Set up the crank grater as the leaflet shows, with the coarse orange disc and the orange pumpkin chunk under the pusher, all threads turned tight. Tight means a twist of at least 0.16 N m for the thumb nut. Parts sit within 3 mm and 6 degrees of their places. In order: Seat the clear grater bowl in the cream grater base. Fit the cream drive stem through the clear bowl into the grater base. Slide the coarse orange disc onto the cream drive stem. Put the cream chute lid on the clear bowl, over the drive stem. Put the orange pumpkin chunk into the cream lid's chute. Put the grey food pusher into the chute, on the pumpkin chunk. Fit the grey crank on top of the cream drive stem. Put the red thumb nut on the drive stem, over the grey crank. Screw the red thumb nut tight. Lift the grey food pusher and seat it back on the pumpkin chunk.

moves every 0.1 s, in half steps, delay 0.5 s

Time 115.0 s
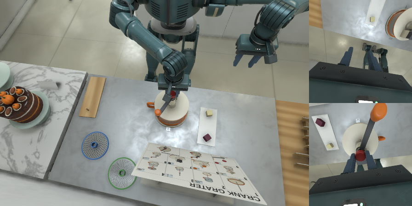C567 R511663329501600500402501518030e463610387 L578641348500600500401500516045e629609396

R500496496496610500500
R500496496498608500500
R500496496496608500500
R500496496496586500500
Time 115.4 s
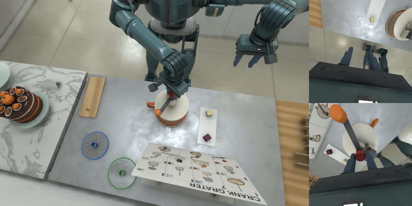C567 R511663329501600501442500581030e464609387 L578641348500600500401500516045e629609396

R500496496496544500500
hold
R500496496498502500500
hold
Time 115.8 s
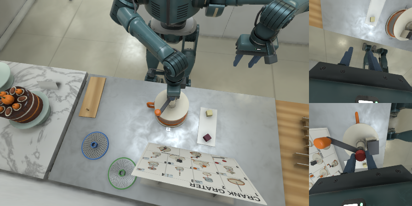C567 R511663328500600501525499597030e466607388 L578641348500600500401500516045e629610396

hold
hold
R500496496498498500510
R500496496498498500509
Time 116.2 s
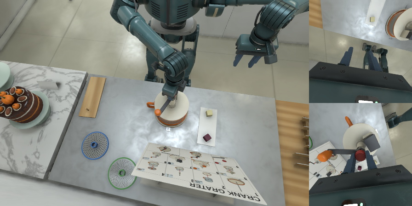C567 R511663328500600501543499590030e467606388 L578641348500600500401500516045e629610396

hold
hold
R498500500500476500500
R498500500500436500500
R500500502500406500500
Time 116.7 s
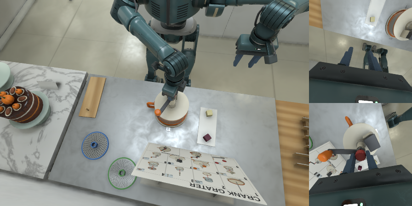C567 R511663328500600501543500590036e467606388 L579641348500600500401500516045e629610396

R500500502502394500500
R500500500502392502500
R500502498502392502500
R500502500502392500500
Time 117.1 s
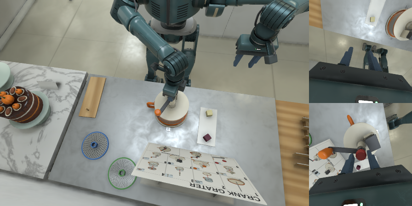C567 R511663328500600500532500595039e467606388 L579641348500600500401500516045e629610396

R500500500502392500500
R500500500500392500500
R500500500500392500500
R500500500502392500500
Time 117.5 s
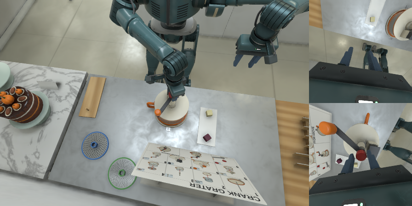C567 R511663328500600500459500591039e465608388 L579641348500600500401500516045e629610396

R500500500502392502500e502500502
R500500500500392502500
R500500500500392500500
R500500500502392500500
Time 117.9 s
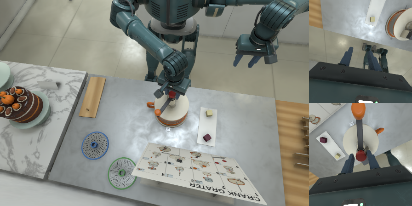C567 R511663328500600500407500537039e464610387 L579641348500600500401500516045e629610396

R500500500502392500500
R502500500502392500500
R500502500502392502500
R500500500500392502500
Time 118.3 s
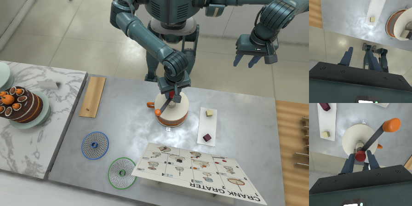C567 R511663328500600500408500462039e464610387 L579641348500600500401500516045e629609396

R500500500500392500500
R500500500502392500500
R500502500502392500500
R500500500502392500500
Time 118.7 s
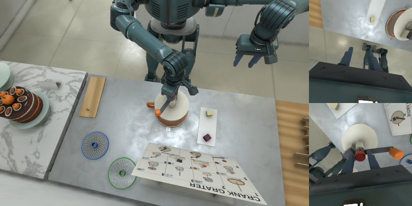C567 R511663328500600500460500408039e463612386 L579641348500600500401500516045e629609396

R500500500502392502500
R500500502502392502500
R500500502502392500500
R500500500502416500500
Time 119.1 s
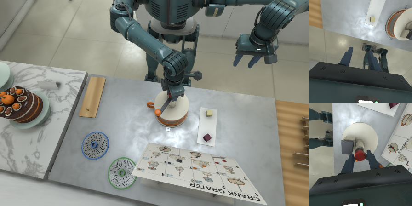C567 R511663328500600500536500407039e463613385 L578641348500600500401500516045e629609396

R500500500500456500500
hold
hold
R500500498500500500462
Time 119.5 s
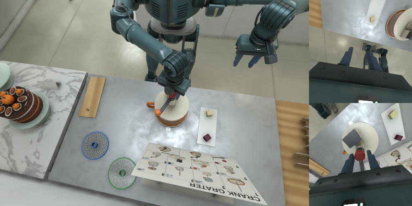C567 R511663328500600500591500458039e463615385 L579641348500600500401500516045e629609396

hold
hold
hold
hold
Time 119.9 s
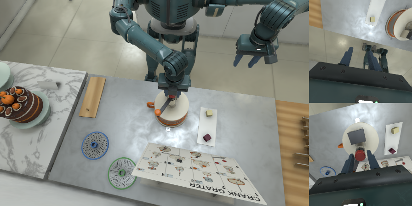C567 R511663328500600500599500486039e462615385 L579641348500600500401500516045e629609396

hold
R502500502500524500500
R502500500498564500500
R502500500498596500500
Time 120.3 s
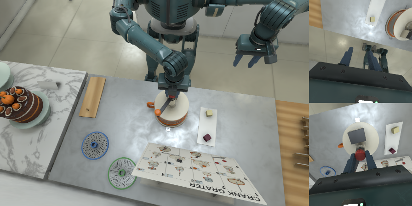C567 R510663328500600500599500486029e463615385 L578641348500600500401500516045e629609396

R502500500498608498500
R502500500498608498500
R504500500498608498500e502488502
R504500500496608498500
R504500498496610500500
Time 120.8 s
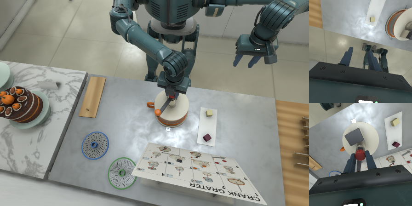C567 R510663328500600500591500459029e463615385 L578641348500600500401500516045e629609396

R504500498496608500500
R504500498496608500500
R504500496496608498500
R504498496494610500500
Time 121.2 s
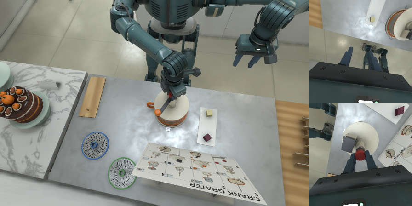C567 R510663328500600501536501407029e463614385 L578641348500600500401500516045e629609396

R504498496494608500500
R504498494494608500500
R502498494496608500500
R502498494496610500500
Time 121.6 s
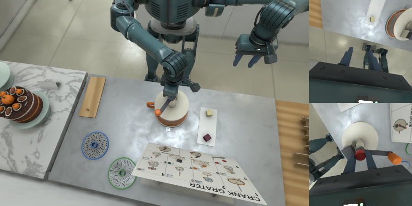C567 R510663329500600502461501408029e463613386 L578641348500600500401500516045e629609396

R502498494496610502500e508486506
R502498494496608502500
R500498494494608502500
R500498494496608502500
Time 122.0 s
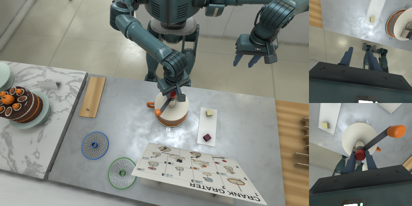C567 R510663329500600501408501461029e463612386 L578641348500600500401500516045e629609396

R500498494496610500500
R498498494496610500500
R498498494496610500500
R498496494496608500500
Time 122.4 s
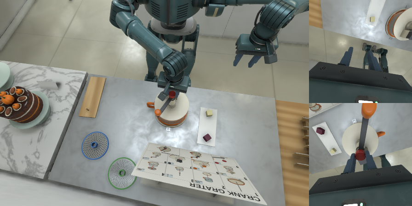C567 R511663329500600501411500545029e464609387 L578641348500600500401500516045e629610396

R498496494496608500500
R498496496496608500500
R498496496496586500500
R498496496496546502500e506488506
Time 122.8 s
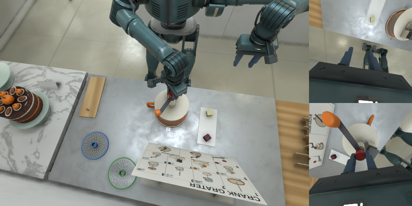C567 R511663329500600501459499591029e465608387 L579641348500600500401500516045e629609396

hold
hold
hold
R498496498498500502510
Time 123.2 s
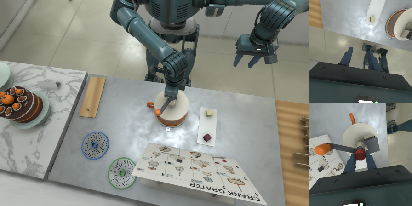C567 R511663328501600501532498595029e466607388 L579641348500600500401500516045e629609396

R498496498498500502509
hold
hold
R500502500500476500500
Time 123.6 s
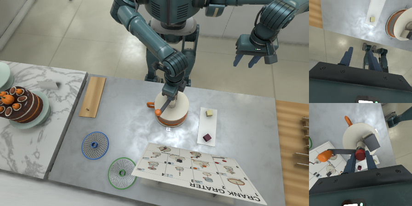C567 R511663328501600501543499590029e467606388 L579641348500600500401500516045e629610396

R500502500500436500500
R500502500500404500500
R500500500502392500500
R500500500502392502500
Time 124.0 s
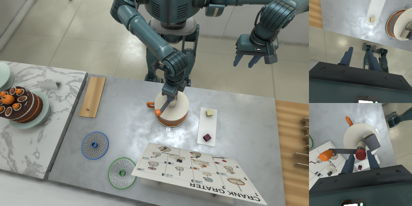C567 R511663328500600500544500590038e467606388 L579641348500600500401500516045e629609396

R500500500502392502500
R500500500502392500500
R500500500502392500500
R500500500500392500500
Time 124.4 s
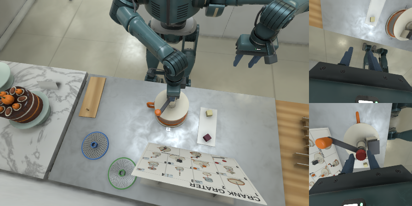C567 R511663328500600500497500600038e466606388 L579641348500600500401500516045e629610396

R500500500500392500500
R500500500502392500500
R500502500502392502500
R500500500500392502500
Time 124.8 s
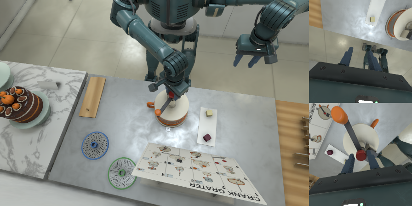C567 R511663328500600500428500569038e465609387 L579641348500600500401500516045e629610396

R500500500500392500500
R500500500502392500500
R500502500502392500500
R500500500502392502500
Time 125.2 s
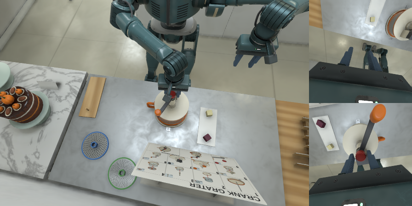C567 R511663328500600500400500499038e464610387 L579641348500600500401500516045e629610396

R500500500502392502500
R502500502502392500500
R500500500502392500500
R498500500502392500500
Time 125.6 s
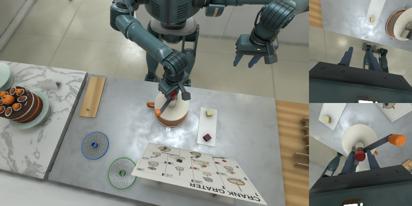C567 R511663328500600500436500423038e463612386 L579641348500600500401500516045e629610396

R500500500502392500500
R502500500502392500500
R500500500500392500500e500498498
R500502500500392500500
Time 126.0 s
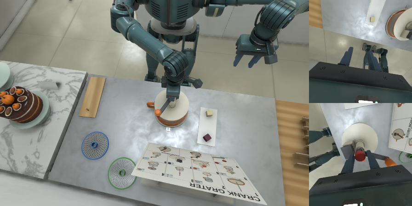C567 R511663328500600500498500400038e463614386 L579641348500600500401500516045e629610396

R500500500500392500500
R500500500502416502500
R500500500502456502500
R500500500500488500500
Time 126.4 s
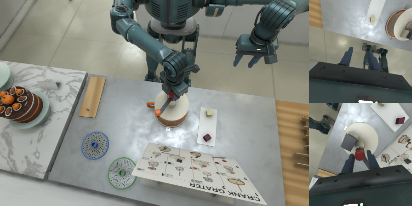C567 R511663328500600500575500434038e463615385 L579641348500600500401500516045e629610396

hold
R500500500500502500462
hold
R500500500500500500500
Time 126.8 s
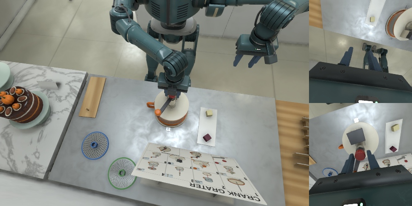C567 R511663328500600500599500484038e463615385 L579641348500600500401500516045e629610396

R502500500
hold
hold
R502500500500522500500
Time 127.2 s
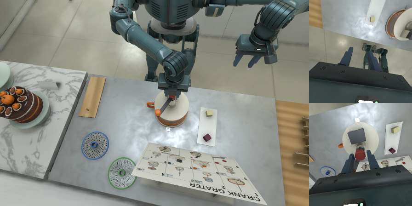C567 R511663328500600500599500485033e463615385 L578641348500600500401500516045e629610396

R502500500500564500500
R502500500498596498500
R502500500498608498500
R502500500498608498500
R502500500498608498500
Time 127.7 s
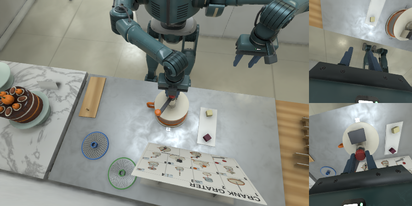C567 R510663328500600500599500484030e463615385 L578641348500600500401500516045e629610396

R504500498496608498500
R504500498496608500500
R504500498496608500500
R504500498496608498500e500486502
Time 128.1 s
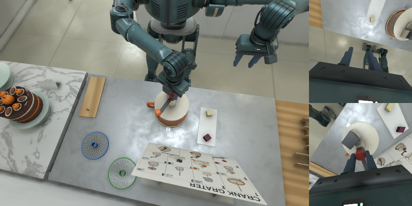C567 R510663328500600501568501427030e463615385 L578641348500600500401500516045e629610396

R504500496496608498500
R504498496496608498500
R504498496496610500500
R502498496494610500500
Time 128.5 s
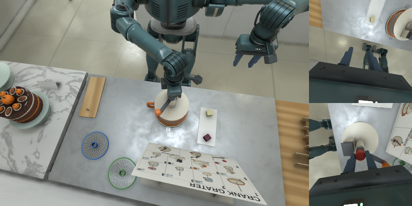C567 R510663328499600501498501400030e463614385 L578641348500600500401500516045e629610396

R502498494494608500500
R502498494496608500500
R502498494496608500500
R502498494496608500500
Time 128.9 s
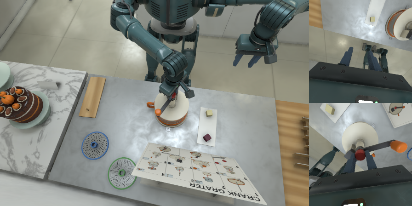C567 R510663329500600502429501429030e464612386 L578641348500600500401500516045e629610396

R500498494496608500500
R500498494496610500500
R500498494496610500500e508484506
R500496494496608500500
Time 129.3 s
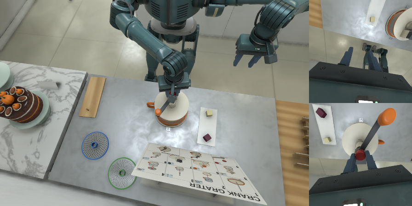C567 R511663329501600501400501499030e464611386 L578641348500600500401500516045e629610396

R498496494498608500500
R498496494496608500500
R498496496496610500500
R498496496496610500500
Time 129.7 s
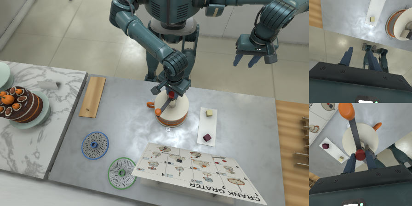C567 R511663329500600501428500569030e464609387 L579641348500600500401500516045e629610396

R498496496496586500500
R500496496498546500500
hold
hold
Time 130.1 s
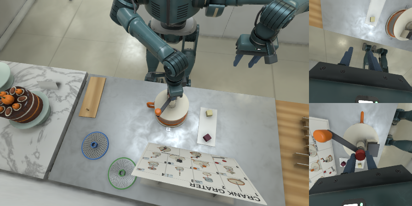C567 R511663329500600501495499600030e466607388 L579641348500600500401500516045e629610396

hold
hold
R498498496498524498500
R498498496498540498500
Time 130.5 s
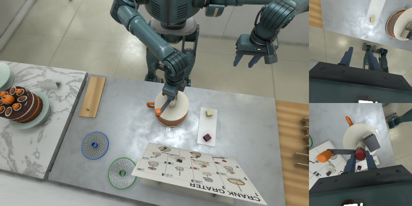C567 R511663328500600501542500591029e466606388 L578641348500600500401500516045e629610396

R498496496498534500500
hold
R498498498
hold
hold
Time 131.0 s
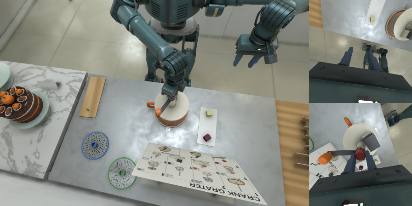C567 R511663328500600500551500586030e466606388 L579641348500600500401500516045e629610396

R498498498498502500519
hold
hold
R500500500
hold
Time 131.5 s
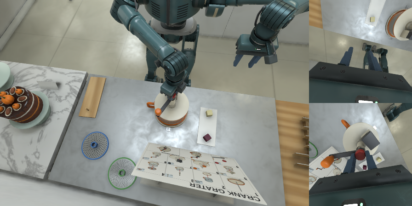C567 R511663328500600500559500581029e467606389 L579641348500600500401500516045e629610396

hold
R500488500
R500466500
R496442504500500500531
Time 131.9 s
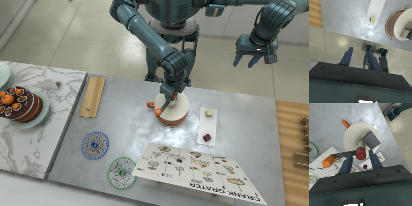C567 R511663328500600500560500580048e466605389 L578641348500600500401500516045e629610396

R486426510
R462434521502500500500
R433462537
R411488550
R403498556e385448540
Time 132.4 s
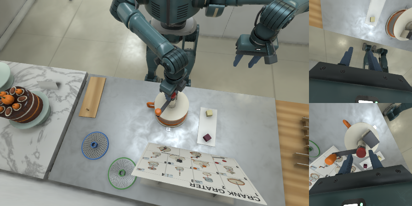C567 R510658328500600499560500580048e467604389 L579641348500600500401500516045e629610396

R405500558
R405500558
R405502556
R407502554
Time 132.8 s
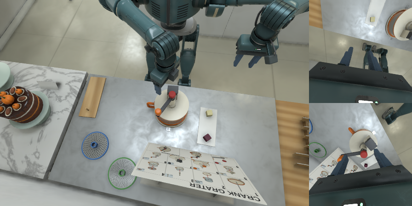C567 R501648334500600500560500580079e459596393 L579641348500600500401500516045e629610396

R421500548
R441498535502500500500
R462500521
R482502508
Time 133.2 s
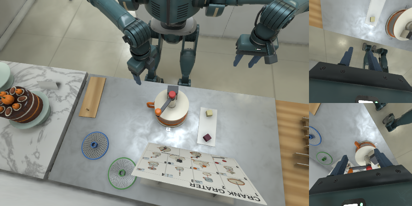C567 R481647345500600499559501580079e436587402 L579641348500600500401500516045e630609396

hold
hold
hold
hold
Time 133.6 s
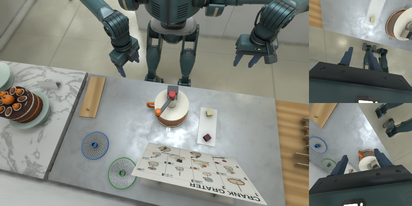C567 R466647354501600499560500580079e420585412 L578641348500600500401500516045e630609396

hold
hold
hold
R512502494496484502489
R526508487494466506500
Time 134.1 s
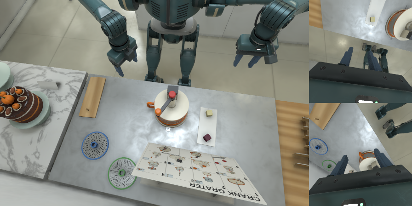C567 R465647355500600500559500580079e418585413 L579641348500600500401500516045e630609396

R542516483490446508500
R554520479486432510500
R560522479486424510500
R564524479486420512500
R562524479486420514500
R564522479486422516500
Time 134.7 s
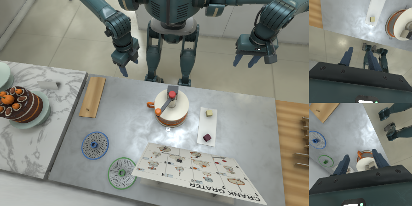C567 R468649353498600497546504589068e420586411 L578641348500600500401500516045e629609396

R564522477486422518500e544506477
R564522477486422522500
R562522477487424526500
R562522479487424526500
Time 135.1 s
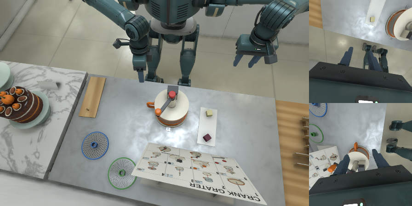C567 R481653349495599484492515598068e426588406 L579641348500600500401500516045e629609396

R562520479489426528500
R560518479489428528500
R554518481489438526500
R542514485490450520500
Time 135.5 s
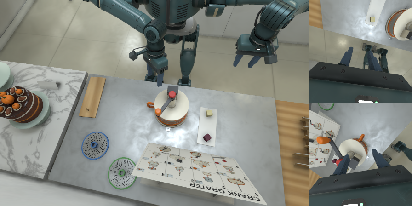C567 R494658344493595471439519577068e435589400 L579641348500600500401500516045e629610396

R528510489494466514500
R518506494496478508500
hold
R502500500
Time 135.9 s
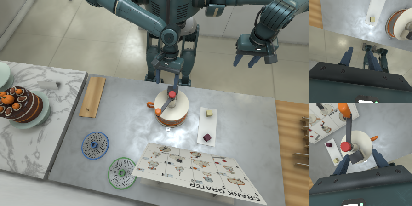C567 R506662340493591459406508534068e445592396 L579641348500600500401500516045e629610396

R500500500500500500500
hold
hold
R500518502
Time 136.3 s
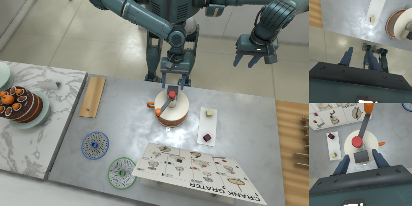C567 R512664338495588454401500512068e450594394 L579641348500600500401500516045e629610396

R500536506498500500500
R502548506
R502544502
R500528500
R500510500
hold
